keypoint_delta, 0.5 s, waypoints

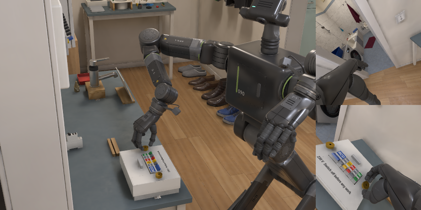R -43 893 1418, 1 100 1, -85 1 -52, 27, tips 15 26 124, 24 68 125, 6 68 125, -10 41 64, -21 39 58. L 289 544 865, 0 100 1, 85 0 52, 96, tips 15 12 123, 21 -106 124, 4 -106 125, -13 -107 122, -28 -104 102. Base. Camera 991, 0 45 89, 100 -1 0

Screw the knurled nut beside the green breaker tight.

R500500502474500523526499473t500500500i500500500m500499500r500499502l500500501 L500500501 B500500500
